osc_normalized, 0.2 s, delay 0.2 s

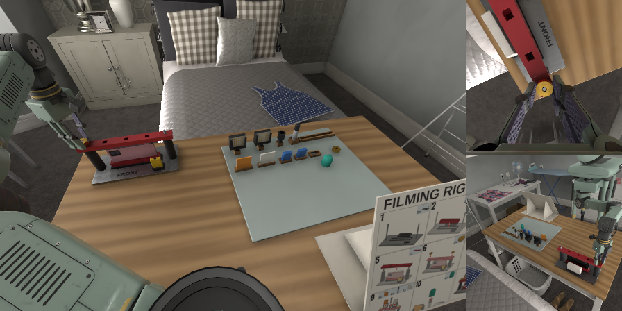R 764 347 144, 0 1 -100, -92 40 0, 28. Base. Head -12 46. Camera 235 -16 531, 68 -14 -72, -20 -98 0

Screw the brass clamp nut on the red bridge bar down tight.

[0.002, -0.001, 0.000, -0.002, 0.004, -0.166, 1.00, 0.000, 0.000, 0.000, 0.000, 0.000]
